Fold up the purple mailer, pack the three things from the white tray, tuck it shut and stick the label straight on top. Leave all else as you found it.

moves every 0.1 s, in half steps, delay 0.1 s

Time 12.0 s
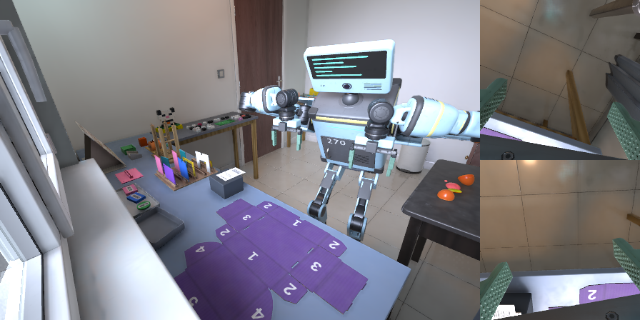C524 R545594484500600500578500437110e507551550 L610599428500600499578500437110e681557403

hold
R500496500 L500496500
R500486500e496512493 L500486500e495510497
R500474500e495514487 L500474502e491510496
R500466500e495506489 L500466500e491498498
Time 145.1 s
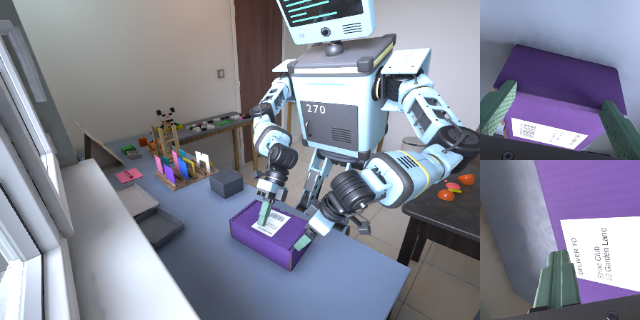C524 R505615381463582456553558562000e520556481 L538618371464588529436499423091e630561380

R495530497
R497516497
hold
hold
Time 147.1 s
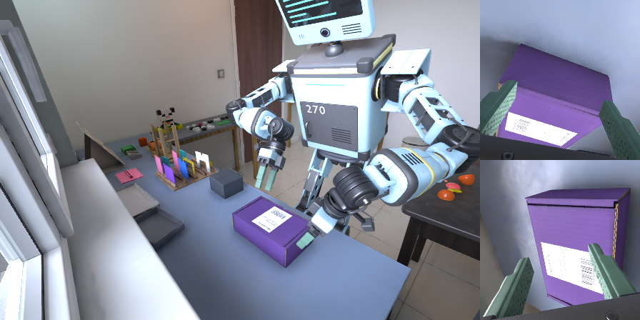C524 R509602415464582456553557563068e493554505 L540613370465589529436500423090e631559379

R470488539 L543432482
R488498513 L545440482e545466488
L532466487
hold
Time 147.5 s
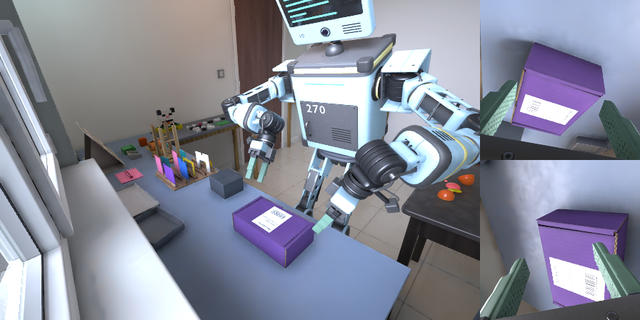C524 R504599422463582456552557563070e487552514 L549598367464589528436498423090e641552376

hold
R498502500
hold
hold
R502502502
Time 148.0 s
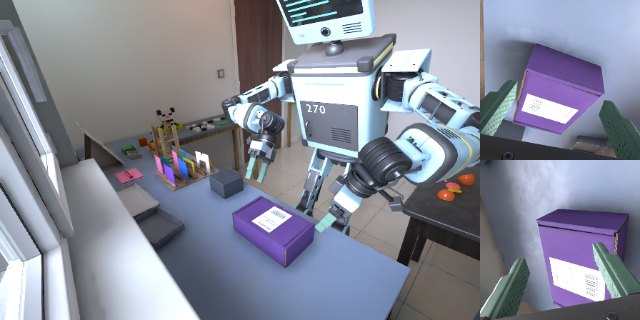C524 R504599422463582456552557563070e487551514 L550598367464589528436499423090e642551376

R502502502 L500502502
R502502502
hold
hold
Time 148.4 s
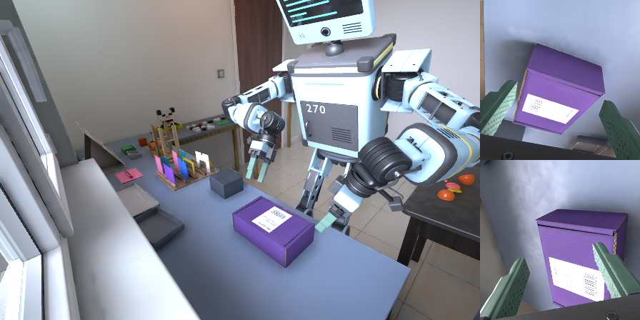C524 R504599422463582456552557563070e487551514 L550598367464589528436499423090e642551376

hold
hold
hold
hold
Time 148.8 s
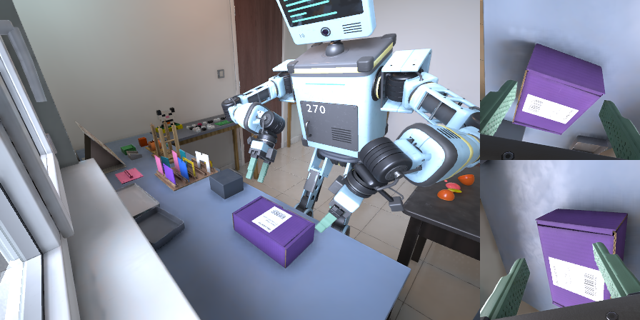C524 R504599422463582456552557563070e487551514 L550598367465589528436499423090e642551376

hold
hold
hold
hold
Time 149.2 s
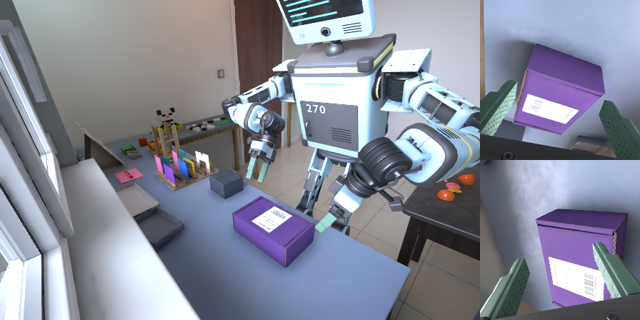C524 R504599422463582456552557563070e487551514 L550598367465589528436499423090e642551376

done
